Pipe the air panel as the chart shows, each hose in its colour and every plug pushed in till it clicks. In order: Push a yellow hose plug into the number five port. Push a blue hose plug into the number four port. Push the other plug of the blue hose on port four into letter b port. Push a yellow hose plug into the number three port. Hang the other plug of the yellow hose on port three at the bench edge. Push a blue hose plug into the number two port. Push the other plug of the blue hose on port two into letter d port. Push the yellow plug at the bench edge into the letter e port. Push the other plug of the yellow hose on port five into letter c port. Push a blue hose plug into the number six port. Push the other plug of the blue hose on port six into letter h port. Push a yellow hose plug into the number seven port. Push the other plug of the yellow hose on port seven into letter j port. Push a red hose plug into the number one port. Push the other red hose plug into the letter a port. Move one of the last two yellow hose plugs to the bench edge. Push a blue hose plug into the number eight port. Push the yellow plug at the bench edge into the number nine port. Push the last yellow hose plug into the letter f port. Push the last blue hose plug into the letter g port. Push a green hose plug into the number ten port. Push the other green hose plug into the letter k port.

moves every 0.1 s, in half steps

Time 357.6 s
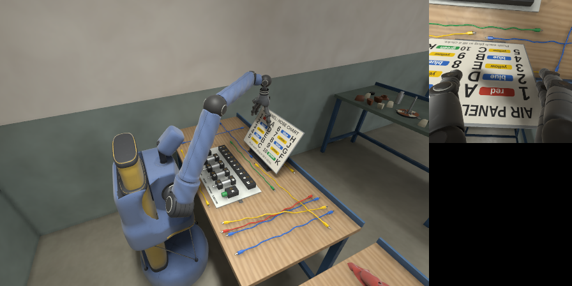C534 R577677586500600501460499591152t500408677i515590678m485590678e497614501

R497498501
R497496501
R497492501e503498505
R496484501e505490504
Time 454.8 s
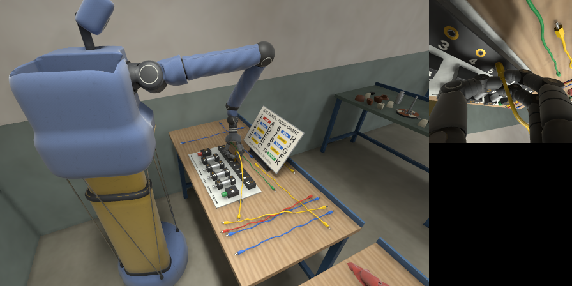C534 R528729539502587450591478464000t500492655i515515659m485502656e558560538

R498524499
hold
R499516502
Rt500512493i500480492m500492495
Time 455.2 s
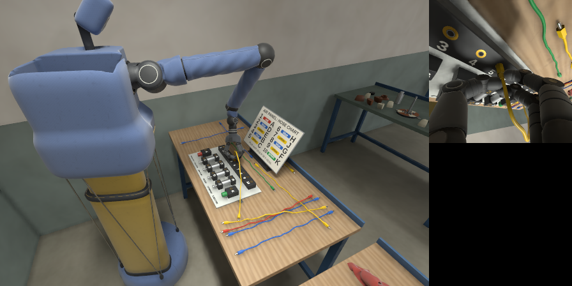C534 R528730539502587451591478464000t500494654i515514658m485502656e558562537

hold
Rt500513492i500479492m500491495
hold
hold
Rt500514491i500478491m500490494
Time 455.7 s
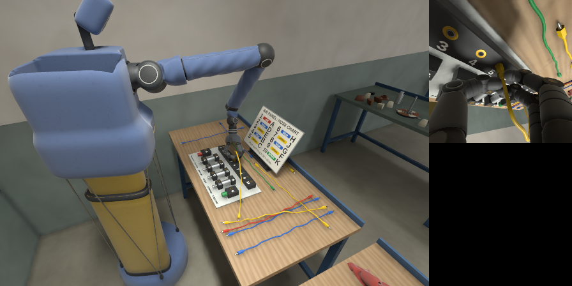C534 R528730539502587451591478464000t500494654i515514658m485502656e558562537

hold
hold
R498506499
R498496499
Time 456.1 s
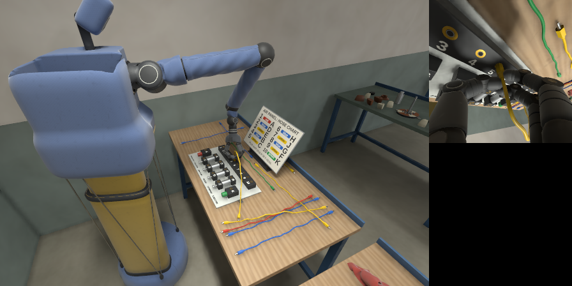C534 R528730539502587451591478464000t500494654i515513659m485502656e558561538

R496494498
R494492499
hold
R494496499
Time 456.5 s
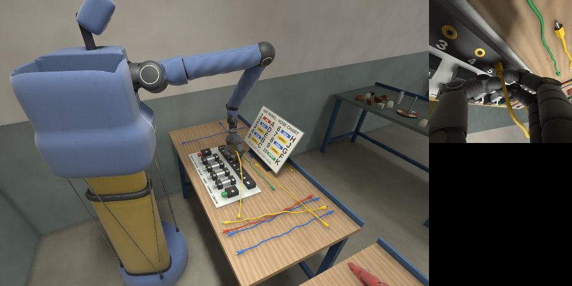C534 R528729539502587450591477465000t500494655i515512660m485502656e558560538

R494504499t500516489i500479489m500489493
R494510499e503522497
R496510500e503522493
Re504520491
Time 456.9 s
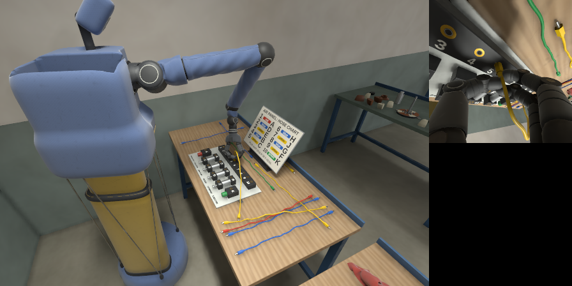C534 R528730539502587450591477464000t500495655i515512659m485502656e558561538

hold
Rt500514490
hold
hold
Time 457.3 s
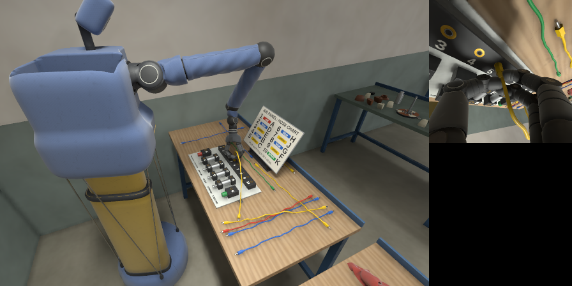C534 R528730539502587450591477464000t500495655i515512659m485502656e558560538

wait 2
R494508499
Rt500509494i500485493m500494496
Rt500494501i500499498m500508501
Rt500481504i500510501m500517503
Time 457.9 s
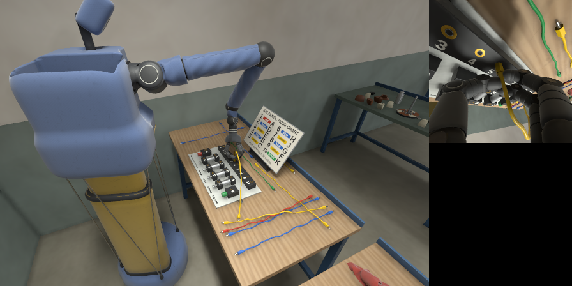C534 R528730539502587451591477464000t500492655i515513658m485506656e558560538

Rt500478504i500513501m500517503
Rt500480504i500512502m500516503
Rt500493501
Rt500499500i500502500
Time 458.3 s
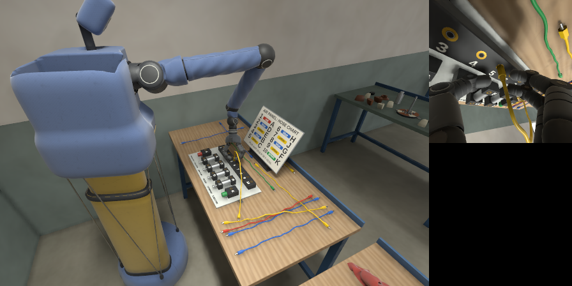C534 R528731539501587450591478465031t500471659i515526660m485524660e558562538

Rt500502499i500499500
hold
Rt500501500
hold
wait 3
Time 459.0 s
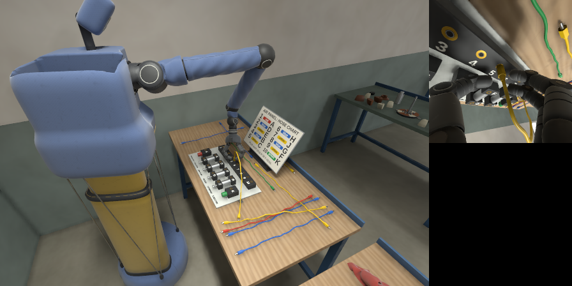C534 R528731539501587450591478465029t500473658i515525660m485525660e558562538

R504488506
R508476515
R512456526
R514440531
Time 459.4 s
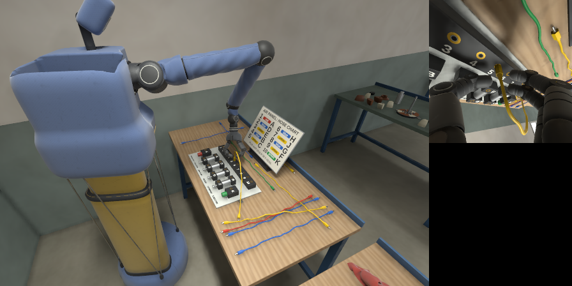C534 R529727542501587450591478465029t500473658i515525660m485525660e557557540

R515418534504500500500
R512404526509500500500
R509402519515500500500
R503410508522500501500
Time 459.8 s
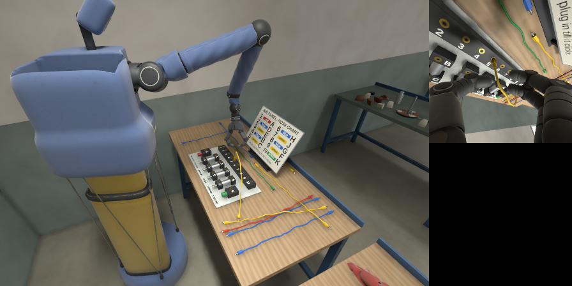C534 R532709548502590455591480464029t500473658i515525660m485525660e550533543

R502416501525500503500
R502418496530500503500
R502418496532500502500
R500412496534502503500
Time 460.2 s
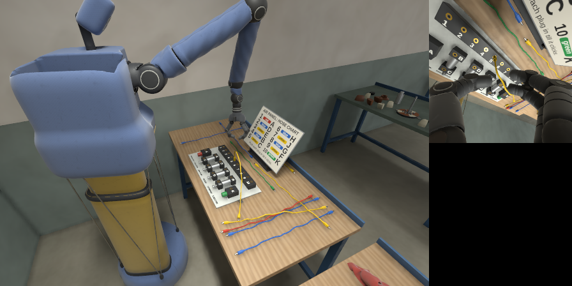C534 R533692549502597474591488461029t500473658i515525660m485525660e540506532

R498404495534502503500
R496404494532500502500
R494414493526500501500
R496432494519500502500
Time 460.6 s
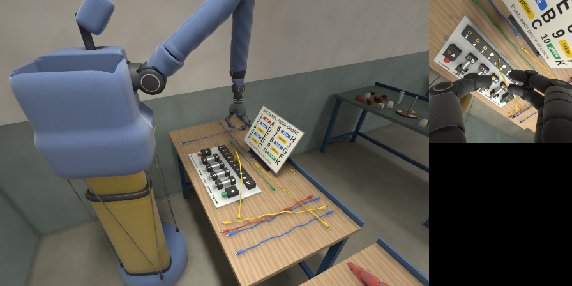C534 R533675549501600494591497459029t500473658i515525660m485525660e527484512

R499450497
R501468498
R500484500
hold
